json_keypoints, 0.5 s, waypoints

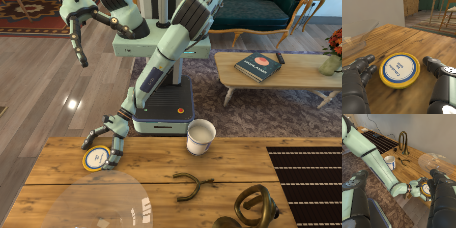R 485 -161 356, 57 64 -52, 71 -70 -10, 152, tips 0 -92 177, 15 90 178, -15 90 178. L 713 -239 22, 75 -53 -40, -61 -79 -10, 123, tips 0 74 177, 15 -72 178, -15 -72 178. Camera 994 43 653, -62 1 -79, -1 100 2
{"right": {"points": [417.1, -238.3, 417.8, 424.3, -100.9, 363.8, 545.8, -222.0, 347.2], "thumb": [0.0, -91.8, 176.7], "index": [15.2, 90.1, 178.2], "middle": [-15.2, 90.1, 178.2]}, "left": {"points": [623.1, -176.1, 70.7, 669.6, -295.8, 15.4, 756.4, -182.6, 29.1], "thumb": [0.0, 73.6, 176.8], "index": [15.2, -72.2, 178.4], "middle": [-15.2, -72.2, 178.5]}}

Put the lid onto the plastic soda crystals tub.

{"right": {"points": [417.2, -238.4, 417.6, 424.4, -101.0, 363.6, 545.9, -222.0, 347.0]}, "left": {"points": [622.7, -176.2, 67.5, 673.8, -289.5, 12.1, 751.6, -188.1, 25.2], "thumb": [0.0, 63.7, 176.6], "index": [15.2, -64.5, 178.4], "middle": [-15.2, -64.8, 178.4]}}
